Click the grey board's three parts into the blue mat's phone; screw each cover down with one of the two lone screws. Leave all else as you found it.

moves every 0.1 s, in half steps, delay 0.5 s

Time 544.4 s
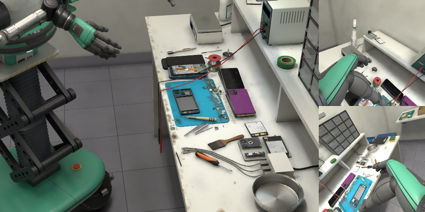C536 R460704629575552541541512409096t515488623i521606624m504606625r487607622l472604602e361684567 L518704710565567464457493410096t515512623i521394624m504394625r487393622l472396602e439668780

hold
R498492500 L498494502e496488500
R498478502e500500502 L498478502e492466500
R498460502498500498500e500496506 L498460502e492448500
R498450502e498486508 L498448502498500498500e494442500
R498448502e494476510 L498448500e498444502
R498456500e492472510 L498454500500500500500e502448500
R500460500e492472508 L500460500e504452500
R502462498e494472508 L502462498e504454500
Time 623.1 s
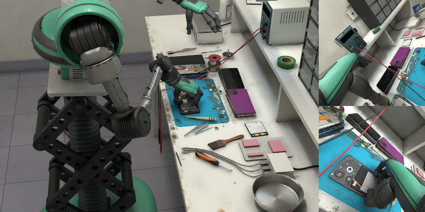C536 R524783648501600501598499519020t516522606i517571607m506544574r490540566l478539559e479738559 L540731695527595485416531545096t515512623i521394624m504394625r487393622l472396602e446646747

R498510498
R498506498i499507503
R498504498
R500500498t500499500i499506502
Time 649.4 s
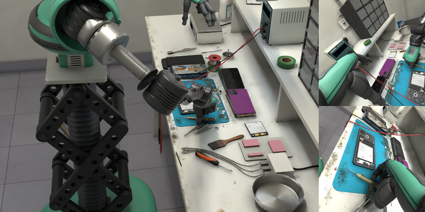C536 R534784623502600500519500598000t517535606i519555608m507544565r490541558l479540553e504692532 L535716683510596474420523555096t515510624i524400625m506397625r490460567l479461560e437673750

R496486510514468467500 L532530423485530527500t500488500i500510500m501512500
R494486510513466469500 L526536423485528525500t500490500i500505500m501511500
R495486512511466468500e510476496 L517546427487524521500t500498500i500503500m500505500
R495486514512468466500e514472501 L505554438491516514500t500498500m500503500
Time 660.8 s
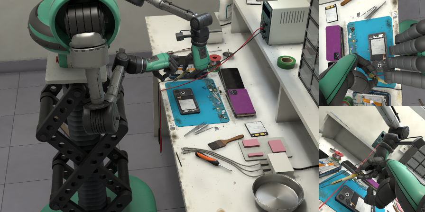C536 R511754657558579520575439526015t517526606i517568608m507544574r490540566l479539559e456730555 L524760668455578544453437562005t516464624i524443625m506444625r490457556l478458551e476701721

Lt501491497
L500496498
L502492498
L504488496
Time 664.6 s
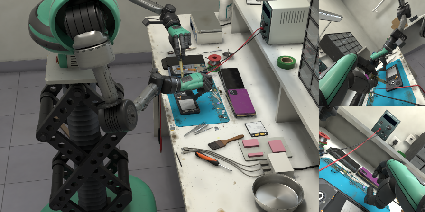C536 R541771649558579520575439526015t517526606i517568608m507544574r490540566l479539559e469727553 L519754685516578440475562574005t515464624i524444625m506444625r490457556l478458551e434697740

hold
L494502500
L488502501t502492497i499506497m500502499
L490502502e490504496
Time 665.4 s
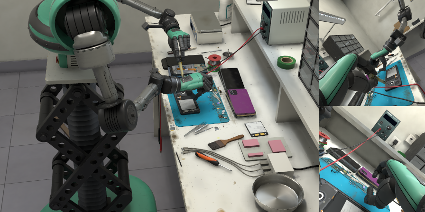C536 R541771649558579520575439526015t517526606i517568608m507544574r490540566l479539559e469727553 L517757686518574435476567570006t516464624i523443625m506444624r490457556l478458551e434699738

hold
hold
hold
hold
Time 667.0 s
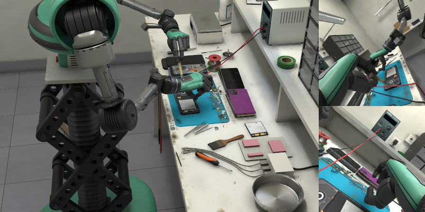C536 R541771649558579520575439526015t517526606i517568608m507544574r490540566l479539559e469727554 L518757686518574435476567570005t516464624i524443625m506443624r490457556l478458551e433701737

hold
hold
hold
L500500500
hold
hold
L500500500
hold
hold
L500500500t501491497i498508497
hold
L500502500
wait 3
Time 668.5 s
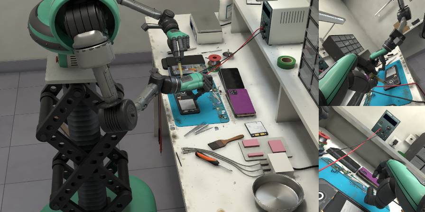C536 R541771649558579520575439526015t517526606i517568608m507544574r490540566l479539559e469727554 L518757686518574435476567570005t515464624i524443625m506443624r490457556l478458551e433701737

L500492496502500500500t502493499i499506498m500501500
L502486492508500502500t502494499i499505498
L507476482520500507500t501495499i499504498r500500501l500500501
L509468470532500509500m500501500
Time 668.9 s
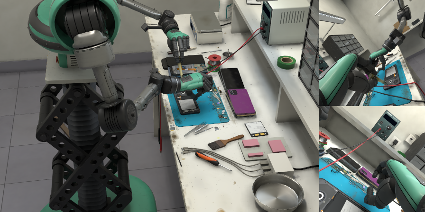C536 R541771649558579520575439526015t517526606i517568608m507544574r490540566l479539559e469727554 L518758687518574435476567570005t515464624i523443625m506443624r490457556l478458551e433701737

L514466455541494516500t501496499i500503499r500500502l501501502
L516468447547486520500
L514474449543476520500m500500499r500501502l501501502
L514480453537468518500
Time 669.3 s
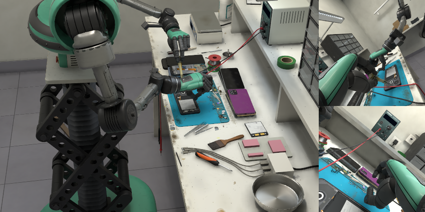C536 R541771649558579520575439526015t517526606i517568608m507544574r490540566l479539559e469727554 L518755685516579441475561575006t515464624i523443625m506443625r490457556l478458551e433698739

L512486459529460515500
L509492468524450511500t502497499i499503499m500501500r500500501l500500501e510510496
L505496474518444509500e499530488
L505496482512434507500e491544480
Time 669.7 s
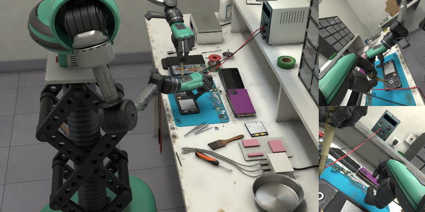C536 R541771649558579520575439526015t517526606i517568608m507544574r490540566l479539559e469727554 L521750675507595470461530587006t515464624i524443625m506443625r490458558l479459553e438686745

L505496488508424504500
L502500492504416502500
L502500496502414500500
L502500500502414498500
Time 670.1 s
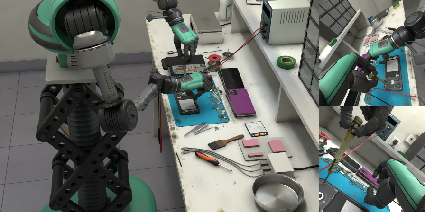C536 R541771649558579520575439526015t517526606i517568608m507544574r490540566l479539559e469727553 L522749669504599490432509572007t515464624i524443625m506442625r490458560l478459554e441688744

L502500500502416500500
L500502498502416500500
L500506498502416500500e520572405
L500508498502426502500
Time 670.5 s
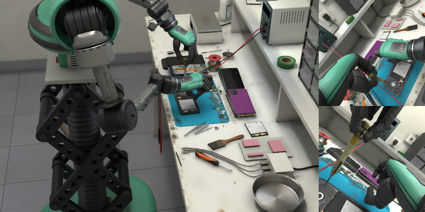C536 R541771649558579520575439526015t517526606i517568608m507544574r490540566l479539559e469727553 L523748667505600496403506523007t515464624i524443625m506443625r490458560l478459554e438702737

L500508498502440502500
L498506500502462502500
L498504500502484502500
hold
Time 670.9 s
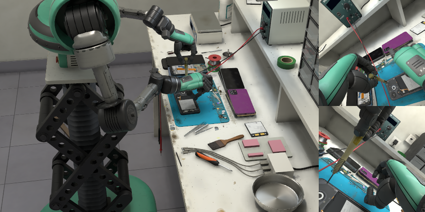C536 R541771649558579520575439526015t517526606i517568608m507544574r490540566l479539559e469727553 L524748666507600500408506462007t515464624i524443625m506443625r490458560l478459554e439719719

hold
hold
L492504504
L486506507
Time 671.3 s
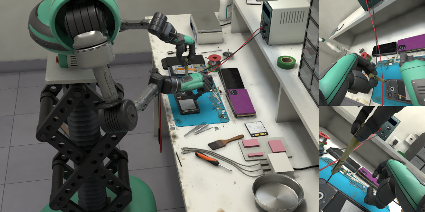C536 R541771649558579520575439526015t517526606i517568608m507544574r490540566l479539559e469727553 L524749666506600502423506437007t515464624i524443625m506443625r490458560l478459554e442725708

L488508505
L496506502
L500504500
hold
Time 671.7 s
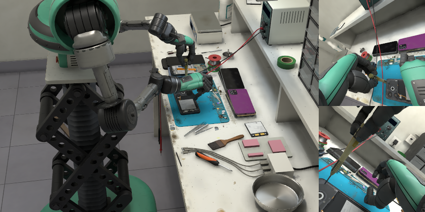C536 R541771649558579520575439526015t517526606i517568608m507544574r490540566l479539559e469727553 L523749667506600503423506437007t515464624i524443625m506443625r490458560l478459554e442724708

hold
hold
hold
hold
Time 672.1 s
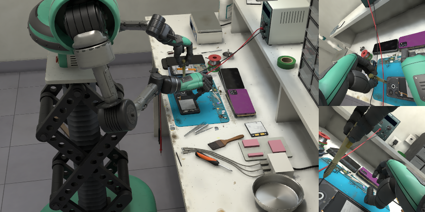C536 R541771649558579520575439526015t517526606i517568608m507544574r490540566l479539559e469727553 L522751667506600503423506437007t515464624i524443625m506443625r490458560l478459554e440724709

hold
L502500500
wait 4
L500498498
hold
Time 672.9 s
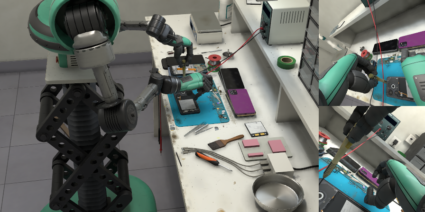C536 R541771649558579520575439526015t517526606i517568608m507544574r490540566l479539559e469727553 L522751667505600503423506437007t515464624i524443625m506443625r490458560l478459554e440724709

hold
hold
hold
L500500502
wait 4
L498502500
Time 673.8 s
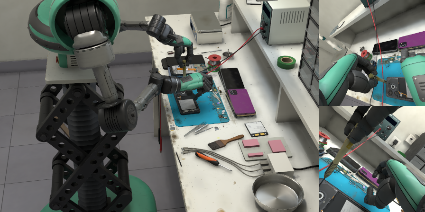C536 R541771649558579520575439526015t517526606i517568608m507544574r490540566l479539559e469727553 L522751667506600503423506437007t515464624i524443625m506443625r490458560l478459554e440724709

hold
L500502500
hold
hold
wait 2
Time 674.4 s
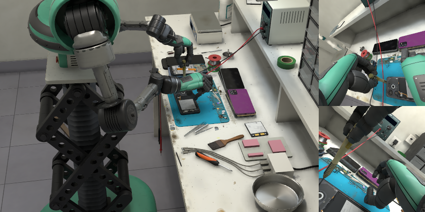C536 R541771649558579520575439526015t517526606i517568608m507544574r490540566l479539559e469727553 L522751667506600503423506437007t515464624i524443625m506443625r490458560l478459554e440724709

hold
hold
hold
hold
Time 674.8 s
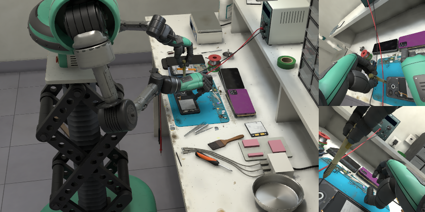C536 R541771649558579520575439526015t517526606i517568608m507544574r490540566l479539559e469727553 L522751667506600503423506437007t516464624i524443625m506443625r490458560l478459554e440724709

L500500500500504500500t500495498r500500501
L500502500500522500500t501491498i499505499m500503499r500500499l500500499
L500502500500546500500t501491497r500499498l500499498
L500500502502570500500
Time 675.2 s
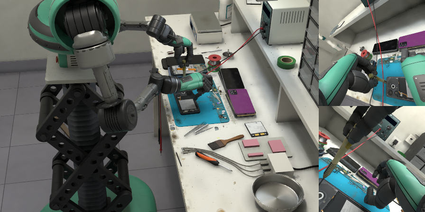C536 R541771649558579520575439526015t517526606i517568608m507544574r490540566l479539559e469727553 L522751667506600503423506437007t516464624i524443625m506443625r490458560l478459554e440724709

L500502504504590500500i499505498r500499497l500499498
L500502504504598500500
L500502502502600502500
L500502502502600502500
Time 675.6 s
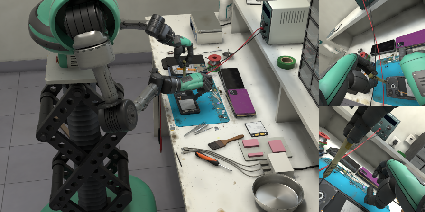C536 R541771649558579520575439526015t517526606i517568608m507544574r490540566l479539559e469727553 L522751667506600502413506450005t515463624i524443626m506443625r490458559l478459553e438721715

L502502504500600502500
L504502504500598502500
L506502506500598502500
L506502506500598502500
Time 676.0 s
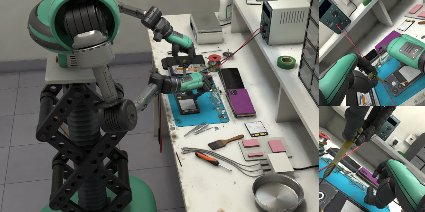C536 R541771649558579520575439526015t517526606i517568608m507544574r490540566l479539559e469727553 L522751667506600501402506517005t515463624i524443625m506443625r490457556l478458551e437704735

L506504504500596500500
L504504500500582500500
L502502498500562502500
L500504498500536502500
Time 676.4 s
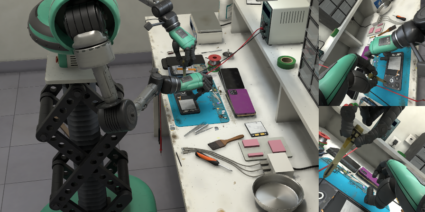C536 R541771649558579520575439526015t517526606i517568608m507544574r490540566l479539559e469727553 L522751668504600498438504578005t515463624i524443625m506443625r490457556l478458551e444690743

hold
hold
hold
L500498500t502494498
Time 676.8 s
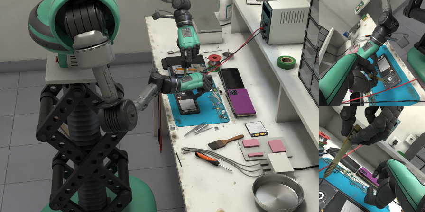C536 R541771649558579520575439526015t517526606i517568608m507544574r490540566l479539559e469727554 L523751668503600496492504600005t515463624i524443625m506443625r490457556l478458551e454693740

Lt502495499
Lt502496499i499504499m500502499
L498498498t501496499m500501499r499500501l501500501
Lt501496499i499503499l501501501
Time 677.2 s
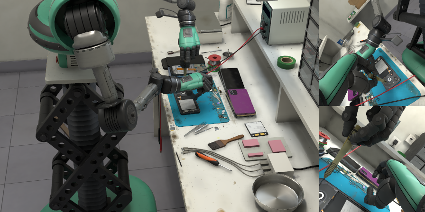C536 R541771649558579520575439526015t517526606i517568608m507544574r490540566l479539559e469727554 L523751668503600496498504600005t515463624i524443625m506443625r490457556l478458551e455693739

L498500500r500501502l501501502
Lt501497499m500501500
Lr500501502
Ll500500501
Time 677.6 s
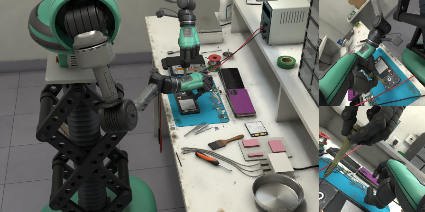C536 R541771649558579520575439526015t517526606i517568608m507544574r490540566l479539559e469727553 L523751668502600496498504600006t516464624i524443625m506443625r490457556l478458551e455693739

Li499503499
hold
hold
hold
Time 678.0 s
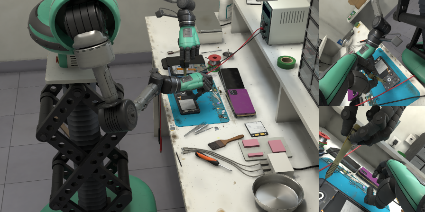C536 R541771649558579520575439526015t517526606i517568608m507544574r490540566l479539559e469727553 L523751668502600496498504600006t516464624i524443625m506443625r490458559l479459553e455693739

hold
hold
hold
L500498500
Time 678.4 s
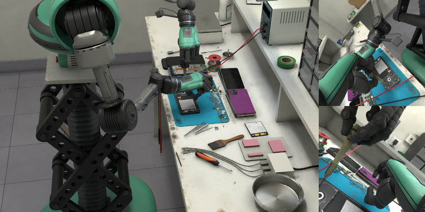C536 R541771649558579520575439526015t517526606i517568608m507544574r490540566l479539559e469727553 L523751668502600496498504600007t516464624i523443625m506443625r490458560l478459554e455693739

Lt500497499r500500501l501501501
L500498500
L498498500
hold
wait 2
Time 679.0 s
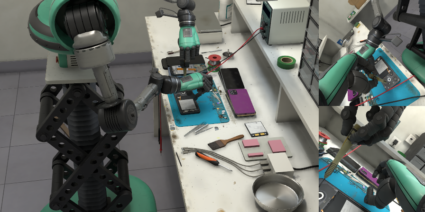C536 R541771649558579520575439526015t517526606i517568608m507544574r490540566l479539559e469727553 L523751668502600496498504600007t516464624i523443625m506443625r490458560l478459554e455693739

hold
hold
hold
hold
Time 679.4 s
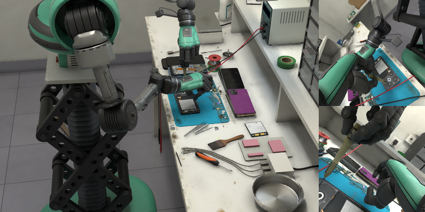C536 R541771649558579520575439526015t517526606i517568608m507544574r490540566l479539559e469727553 L522751668502600496498504600007t515465624i523443625m506443625r490459561l479460555e455693739

L498500502
hold
hold
hold
hold
L500500498
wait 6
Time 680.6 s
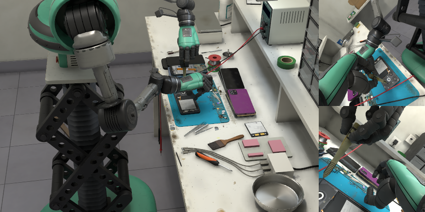C536 R541771649558579520575439526015t517526606i517568608m507544574r490540566l479539559e469727553 L522751668502600496498504600007t515465624i523443625m506443625r490459561l479460555e455693739

hold
hold
L500500500
hold
hold
L500500500
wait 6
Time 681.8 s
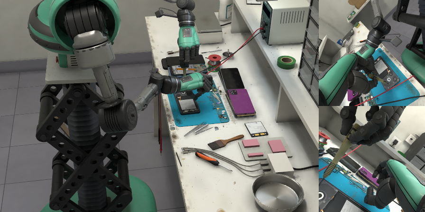C536 R541771649558579520575439526015t517526606i517568608m507544574r490540566l479539559e469727553 L522751668502600496498504600007t515465624i523443625m506443625r490459561l479460555e455693739

L500500500
L500500500500504500500t501496499
L500502500500522500500t501494499m500502499r500500499l500499499
L502506500502544500500i499504499r500500498
L504508500502570498500r500499498l500499498
L502508498502588498500t501493498r500499498
L502506498502596500500t501492498i499505498m500502499r500499498l500499498
L504504500504598500500t501491497m500503499r500499498
L504504498504598500500
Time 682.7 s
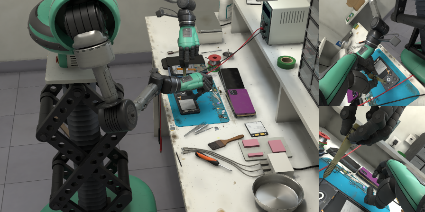C536 R541771649558579520575439526015t517526606i517568608m507544574r490540566l479539559e469727553 L522751668502600496509504600006t515464624i523443625m506443625r490458560l479460554e458695737

L502504498504598498500r500500499l500500499
L502504498504598498500r500500499
L502504498504598500500
L504504498504596500500
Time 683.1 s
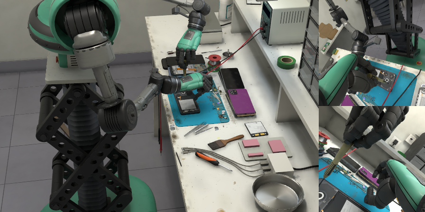C536 R541771649558579520575439526015t517526606i517568608m507544574r490540566l479539559e469727554 L523752668501600495567503575005t515464624i523444625m506443624r490457558l478459552e473698727

L502502498504594500500
L502504498504580500500
L502504500502560500500
L500502500500534500500
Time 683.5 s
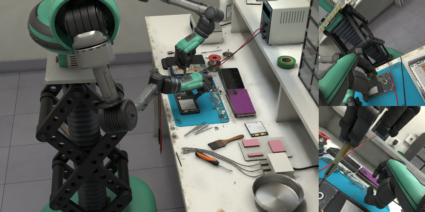C536 R541771649558579520575439526015t517526606i517568608m507544574r490540566l479539559e469727554 L523753668500600497599500512005t516463624i523444625m506443624r490457556l478458551e485696717

hold
L500504500
hold
Le504490500
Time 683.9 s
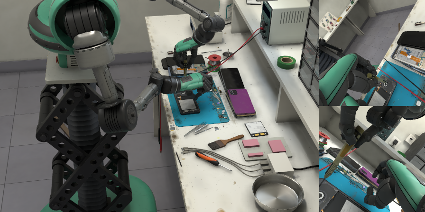C536 R541771649558579520575439526015t517526606i517568608m507544574r490540566l479539559e469727554 L524753667499600499587501451005t516463624i523444625m506443624r490457556l478459551e492690713

L500500500500500500500t500493498e500500500
L500496502t500495499i500504499m500502499e500500502
L498494502500498500500t500497499i500503499m500501499e504490504
L500492500502482500500t500498499i500502499r500501502l501500502e510474506
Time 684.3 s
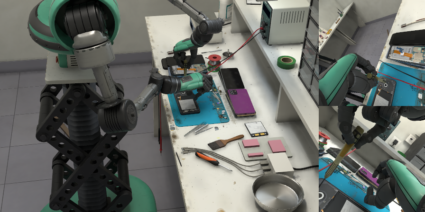C536 R541771649558579520575439526015t517526606i517568608m507544574r490540566l479539559e469727553 L524753667499600499582501443005t516463624i523444625m506443625r490457556l478459551e493689713

L500496498502458500500r500501503l501501502e508472508
L500498498502430500500t500496499m500501500l501501503
L500496500502408500500r500500502
L500498500504396500500e470510535
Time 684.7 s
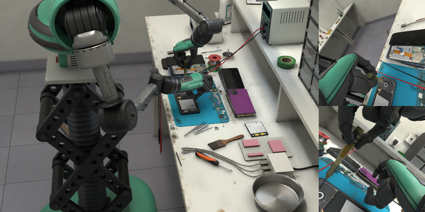C536 R541771649558579520575439526015t517526606i517568608m507544574r490540566l479539559e469727553 L524752667498600499582501443006t515464624i524444625m506443625r490457556l478459551e493688713

L500498500504392500500
L500498500502392500500
L500498500502394500500e441502559
L500498500502394500500
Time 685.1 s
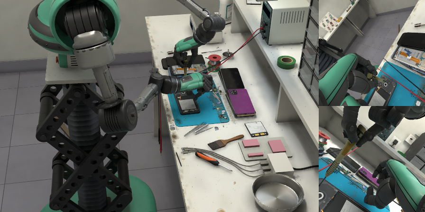C536 R541771649558579520575439526015t517526606i517568608m507544574r490540566l479539559e469727553 L524751667499600501597502478007t515465624i524444625m506442625r490458559l479460554e492686716

L500498500500392500500
L500498502500392498500
L500498502502392498500e423476557
L498500500502394498500
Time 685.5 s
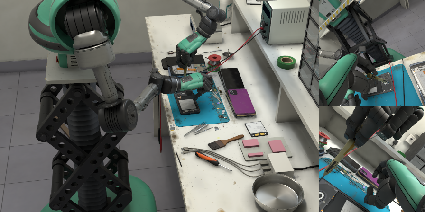C536 R541771649558579520575439526015t517526606i517568608m507544574r490540566l479539559e469727553 L524751667497600502584502554007t515464624i524443625m506442625r490458560l479460554e483687726

L498498498502396498500
L498498498502402498500e439488525
L498498498500408498500e443510513
L498500498500410496500e448532502
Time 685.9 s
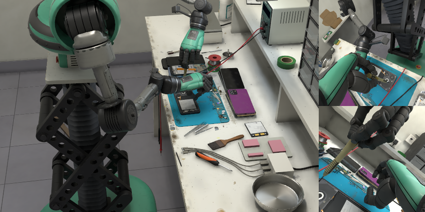C536 R541771649558579520575439526015t517526606i517568608m507544574r490540566l479539559e469727553 L524751667495600501520500598007t515464624i524443625m506442625r490458560l479460554e467685739

L498502498502408498500e455554488
L500498498502402498500
L502498500504396496500
L502498500504394496500t501497499m500502499r500501501
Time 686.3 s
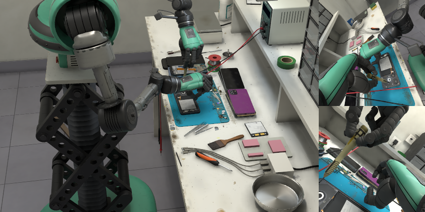C536 R541771649558579520575439526015t517526606i517568608m507544574r490540566l479539559e469727553 L524751667494600499447497585007t515464624i524443625m506442625r490458560l479460554e454683744

L502498500502392496500
L500498500502394498500
L498498498504410498500
L498500498504434498500
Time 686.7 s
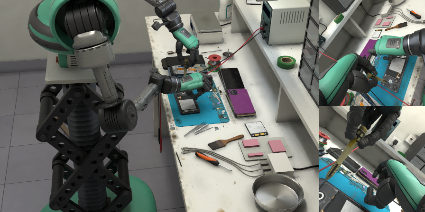C536 R541771649558579520575439526015t517526606i517568608m507544574r490540566l479539559e469727553 L523751667495600496405497531007t515464624i524443625m506442625r490458560l479460554e448694740

L498500498502464500500
L500500500502486500500
hold
hold
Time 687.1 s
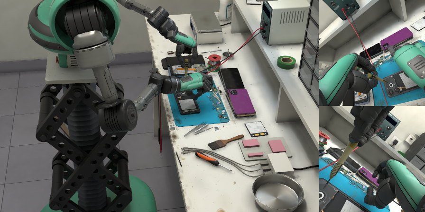C536 R541771649558579520575439526015t517526606i517568608m507544574r490540566l479539559e469727553 L524751667500600495410497456007t515464624i524443625m506442625r490459561l479460554e451712725

L496500500508502500500
L492502500514500501500
L494504500512500501500
L498506500
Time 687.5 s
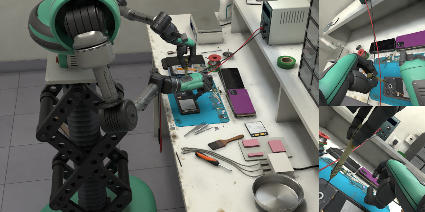C536 R541771649558579520575439526015t517526606i517568608m507544574r490540566l479539559e469727553 L524751667501600497423499436007t515464624i524443625m506442625r490459561l479460554e453715720

hold
hold
hold
hold
